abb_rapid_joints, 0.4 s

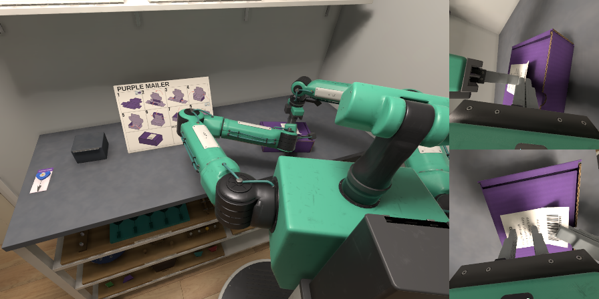R joints 103 9 -107 71 -72 80 -39, 671 7 89, 0 1 -100, -99 -12 0, 28. L joints 84 31 -97 123 16 -70 11, 602 4 93, 83 -33 -45, -50 -6 -87, 0. Torso joints 508. Base. Camera -269 270 747, 74 4 -67, 9 -99 4
T_ROB_R: MoveAbsJ [103.5,9.3,-107.1,71.1,-72.3,80.2,-38.6], vmax, fine, tool0;
T_ROB_R: g_MoveTo 27.7;
T_ROB_L: MoveAbsJ [84.4,31.2,-97.3,122.8,16.5,-70.3,10.7], vmax, fine, tool0;
T_ROB_L: g_MoveTo 0.1;
Set_torso [507.8];
Set_base [0.0,0.0,0.0];

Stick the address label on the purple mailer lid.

T_ROB_R: MoveAbsJ [102.4,9.2,-107.5,70.8,-73.0,79.4,-38.8], vmax, fine, tool0;
T_ROB_L: MoveAbsJ [84.8,31.1,-97.0,122.2,17.4,-69.8,10.3], vmax, fine, tool0;
T_ROB_L: g_MoveTo 14.1;
